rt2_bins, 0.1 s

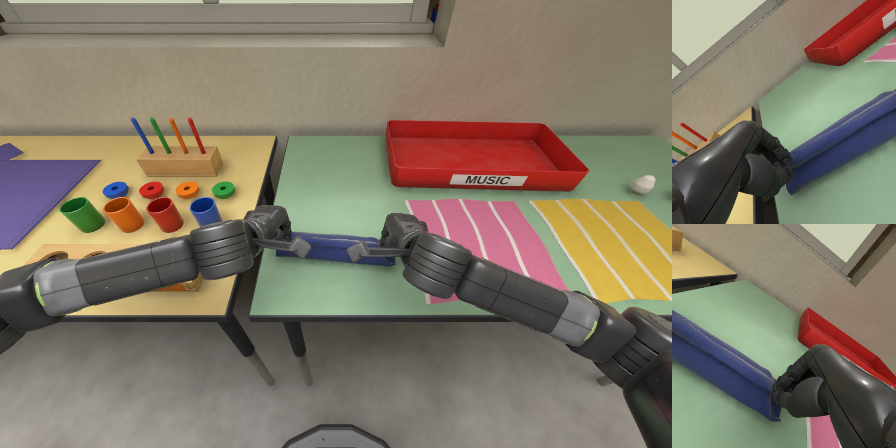R 499 -107 47, 25 8 -96, 97 -6 25, 0, tips 16 41 125, 22 52 126, 4 49 126, -13 47 122, -28 49 109. L 516 113 49, 23 -9 -97, -97 9 -24, 0, tips 14 -44 123, 21 -55 126, 4 -53 124, -12 -50 121, -28 -52 109. Base. Head 0 40. Camera 142 0 511, 68 0 -74, 0 -100 0

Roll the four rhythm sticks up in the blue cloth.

0 127 128 128 128 130 128 255 128 126 129 128 129 129 128 129 129 128 129 128 128 129 128 127 128 128 128 130 126 255 128 129 129 128 128 128 128 128 128 128 128 128 128 128 128 128 128 128 128 128
